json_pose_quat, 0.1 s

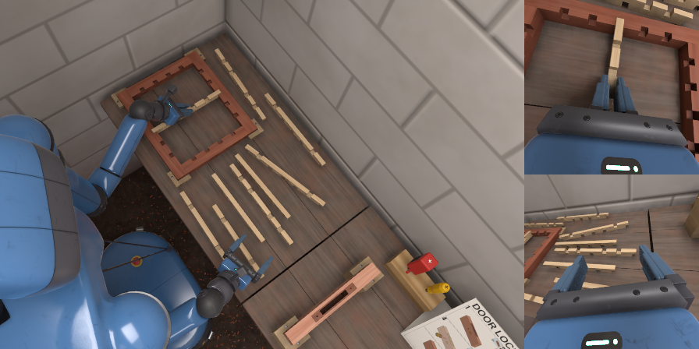R 425 -179 144, 90 23 -36, 25 -97 0, 94. L 541 385 37, 71 0 -71, 1 -100 0, 15. Base. Camera 203 -317 1482, 27 23 -94, 80 -59 9
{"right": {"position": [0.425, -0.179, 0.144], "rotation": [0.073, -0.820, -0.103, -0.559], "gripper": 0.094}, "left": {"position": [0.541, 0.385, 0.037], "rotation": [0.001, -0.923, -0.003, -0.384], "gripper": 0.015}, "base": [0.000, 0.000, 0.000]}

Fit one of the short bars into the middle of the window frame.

{"left": {"position": [0.541, 0.385, 0.032], "rotation": [0.001, -0.923, -0.002, -0.384], "gripper": 0.000}}
